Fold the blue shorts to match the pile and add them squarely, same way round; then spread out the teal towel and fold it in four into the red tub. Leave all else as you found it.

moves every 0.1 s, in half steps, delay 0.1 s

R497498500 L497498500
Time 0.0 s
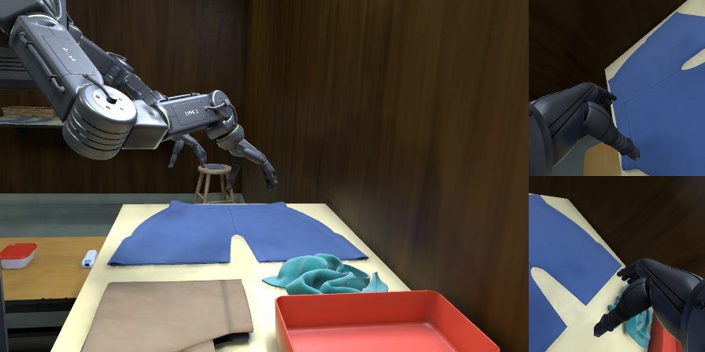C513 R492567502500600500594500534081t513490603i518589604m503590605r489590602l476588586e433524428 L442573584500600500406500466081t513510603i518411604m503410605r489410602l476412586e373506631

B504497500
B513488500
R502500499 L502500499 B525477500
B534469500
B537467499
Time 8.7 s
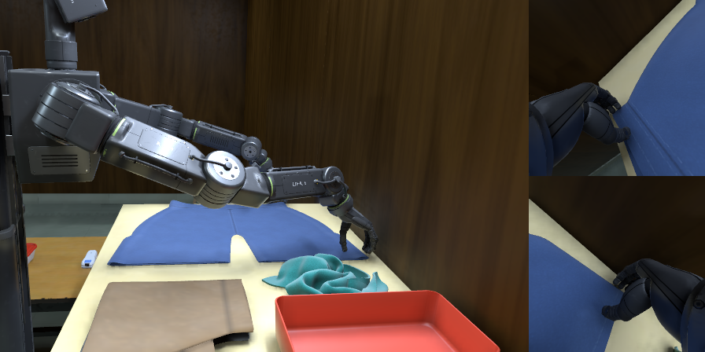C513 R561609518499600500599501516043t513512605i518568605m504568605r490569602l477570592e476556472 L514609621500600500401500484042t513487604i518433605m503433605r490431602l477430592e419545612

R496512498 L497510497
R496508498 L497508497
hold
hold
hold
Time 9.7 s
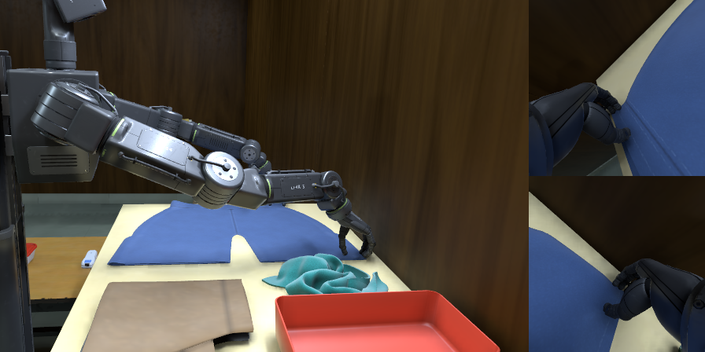C513 R560611519500600500599500516017t514530601i518557604m504562604r490563602l477565592e475557472 L513611620500600500401500484018t514470601i518442604m504438604r490437602l477436592e418546612

R492500497t502523490i499485496m500489498r500493500l500493500 L493502498t502477489m500511498r500507500l500507500
R490498498t500506498i500491498r500492500l500492500 L490498498t500493498i500510498r500508500l500507500
R489498496t500501501i500492499m500497501r500493500l500493500 L490500498t500499501i500508499m500503500r500507500l500506500
Rt499496502i500495499m500500501r500497500l500497500 L489500499t500503503i500506500m500502501r500506500l500505500e500494503
R492500497t498489505i500499501m500502502r500501500l500501500 L490502498t499504503i500505500
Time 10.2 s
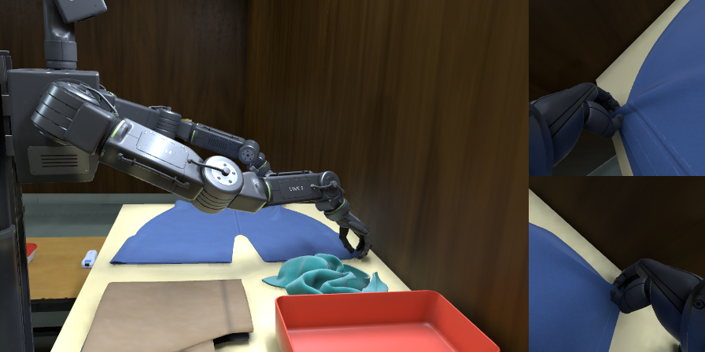C513 R559611518500600500599500516000t515540599i517553604m504552603r490554602l477555592e475559470 L512611620501600500401501484003t514462599i517446604m503445604r490447602l477445592e417545614

R492500497t498483506i500503501m500503502 L489502496t499506503i500503500m500501501r500501500l500501500
R490500498t498487505i500502502m500501502r499500500l500501500 L490502498t498512504i500497501m500500501r500498500l500498500
R490502498t499497502i500501501m500501501r500495500l500495500 L490502498t499505502i501500500r500502500l500502500
R490502498t500507498i500497499m500498499 L490502498t500497500i500504499m500501500
R490504498t502517494i500491497m500495498r500495500l500494500 L490502498t502485494i500510497m500504498
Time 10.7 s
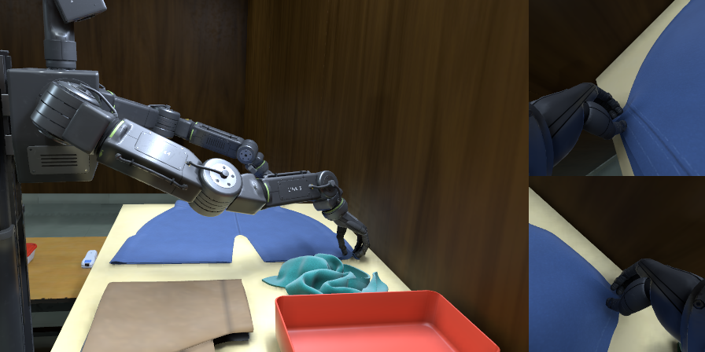C513 R558611518500600500599500516012t513529604i517554605m504554605r490552602l477553592e475560468 L511611620501600500401501484011t513469603i518446605m503446605r490449602l477447592e416544615

R492502497t503524489i500486495m500492497r500497500 L490502498t503476489i499515495m500507497
R492502497t504529483i499483493m500491497 L490502498t504471482i499519492m500509496r500501500l500501500
R492500497t504527483i499482492m500492497 L490502498t504472483
R489500496t504527482r500499500 L489502496t504473482i499520491m501509496r500501500l500501500
Rt505527482i501480492m501492497r500498500l500499500 L489502499t504473482m501510496r500502500l500502500
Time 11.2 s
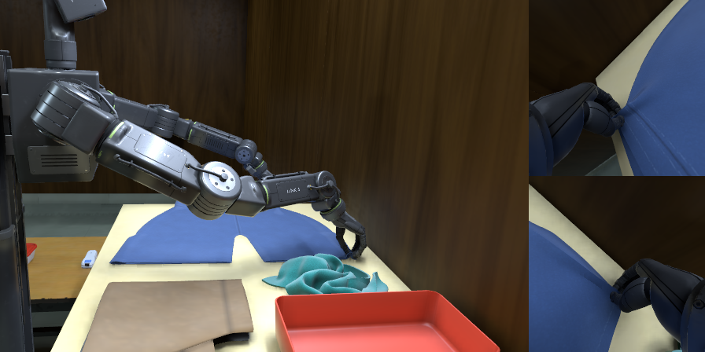C513 R556611518500600500599500516000t512539601i514551604m503549603r489549602l477550592e474561466 L509611620501600500401501484001t514462601i518448605m503448604r490451602l477449592e415544616

R490500498t506527482l500498500 L490502498t504472481i498521491
R492500497i501479491m501491496r500498500 L490502498t503473482i494519492l500502500
R493502498t504527482m500490496r500498500l500498500 Lm500511496r500501500
Ri494482492m500489496r500498500l500498500 Lt504473482i492519492r500501500l500501500
Ri497480491 Lr500502500l500501500
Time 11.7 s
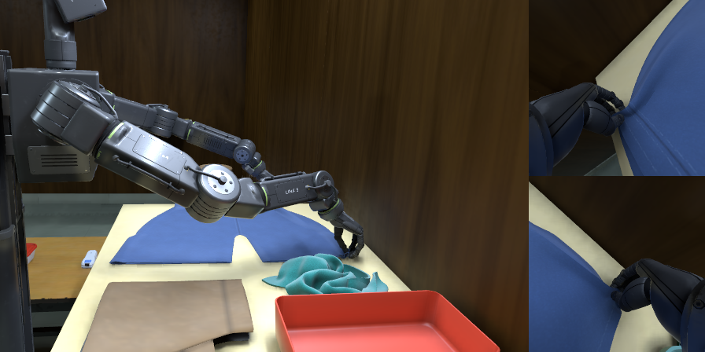C513 R555611518500600500599500516000t511541600i517550605m503550604r489547603l477548592e474562465 L508611620501600500401501484000t515460601i524450605m504449605r490453602l477451592e414544616

R497502497500500500500r500498499 Li492520491m500512495l500501500
Rt508527482i500479490m501488495 Lt504472481i491518492l500501500
Rl500499500 Ll500501500
Li495522490
Ri497479490 Lt507474482r500501500l500501500
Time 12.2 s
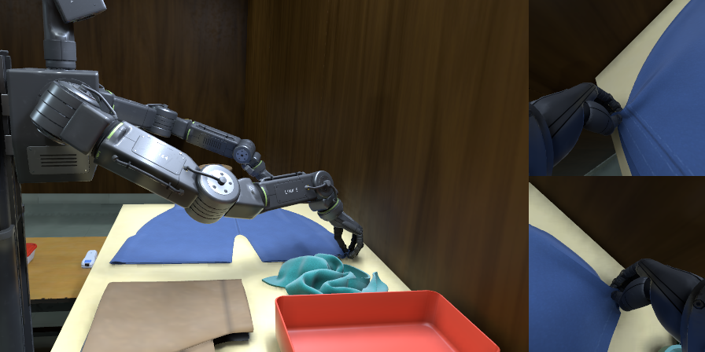C513 R555611518500600500599500516000t512541601i520549605m504550605r489545602l477546592e474562465 L508611619501600500401501484000t511458600i518448605m503450605r490454602l476453592e414544616

Rt506528481r500499500 Li498524489
hold
Lm501512495
R497496497r500498500 L496500498
R495482497m501487494 L494492500
R492468497 L493482498t506473482
R486456496 L490474498
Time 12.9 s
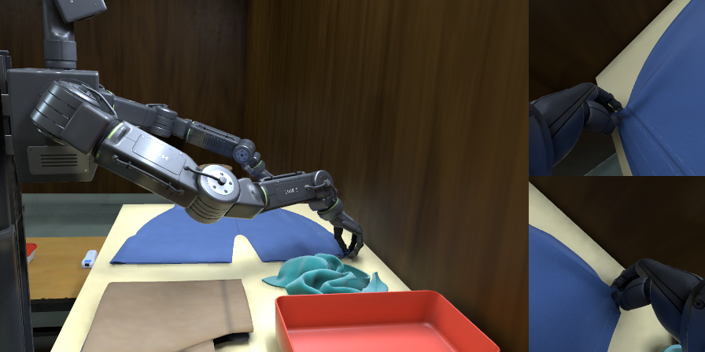C513 R555610518500600500599500516000t511541601i518550605m504550605r489544603l477546592e474562464 L508611620500600500401500484000t512459600i520449605m503449605r490455602l476453592e413544617

R480452496 L489468496r500501500l500501500
R478450496 L487468498t506473481i496524489m501513494
R476450494 L487470498
R475448495 L489470496
R471446494e505492472 L487472498
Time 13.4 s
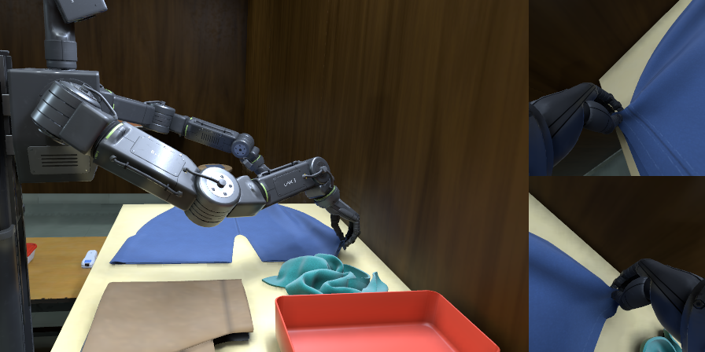C513 R551601517500600500599500516000t511541601i518550605m504550605r489544603l477546592e474562459 L506605619500600500401500484000t512458601i520449606m503449605r490456602l476454592e410541619

R468444493500500497500 L486472496500500497500
R464444492502500496500 L485472498
R458442491502500496500e506486461 L483472496500500494500
R452442491502500496500e510474454 L483472496
R448440492500500494500e517454446 L480472496500500494500
